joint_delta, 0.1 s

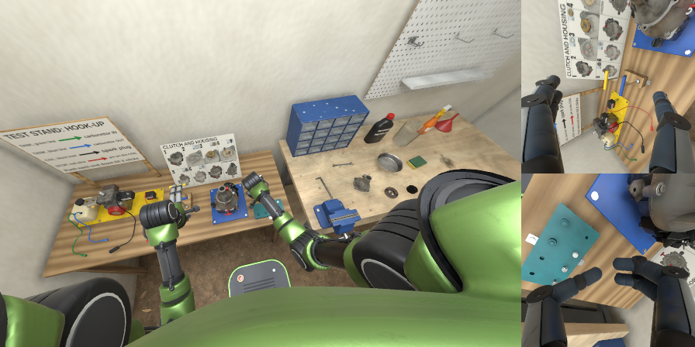R joints -23 6 83 -15 -105 -24, 495 -71 938, 32 15 -93, 61 72 33, 14, tips 0 -16 129, 12 14 130, -12 15 131. L joints 4 -18 136 0 -108 0, 448 248 1147, 76 5 -64, -64 -5 -76, 126, tips 0 75 145, 12 -74 147, -12 -74 147. Torso joints 842. Base. Head -12 58. Camera 101 -13 1834, 52 -11 -85, -21 -98 0

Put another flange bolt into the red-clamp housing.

R488511425340565257499t500500500i500500500m500500500 B500500500
